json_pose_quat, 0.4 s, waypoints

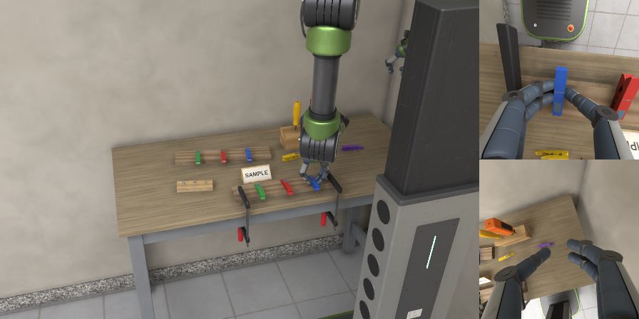R 508 -272 361, 50 -5 -87, -21 -98 -6, 25, tips 0 -22 145, 12 20 146, -12 21 146. L 362 93 38, 0 -5 -100, 1 100 -5, 11, tips 0 15 145, 12 -14 146, -12 -14 146. Base. Camera -956 724 1038, 82 -22 -53, -27 -96 -1
{"right": {"position": [0.508, -0.272, 0.361], "rotation": [0.002, -0.960, 0.108, -0.258], "gripper": 0.025, "thumb": [0.000, -0.022, 0.145], "index": [0.012, 0.020, 0.146], "middle": [-0.012, 0.021, 0.146]}, "left": {"position": [0.362, 0.093, 0.038], "rotation": [0.001, -0.004, -1.000, 0.024], "gripper": 0.011, "thumb": [0.000, 0.015, 0.145], "index": [0.012, -0.014, 0.146], "middle": [-0.012, -0.014, 0.146]}, "base": [0.000, 0.000, 0.000]}

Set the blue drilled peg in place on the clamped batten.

{"right": {"position": [0.507, -0.272, 0.361], "index": [0.012, 0.019, 0.146], "middle": [-0.012, 0.020, 0.146]}, "left": {"position": [0.363, 0.094, 0.038], "gripper": 0.012, "thumb": [0.000, 0.016, 0.145], "index": [0.012, -0.016, 0.146], "middle": [-0.012, -0.015, 0.146]}}
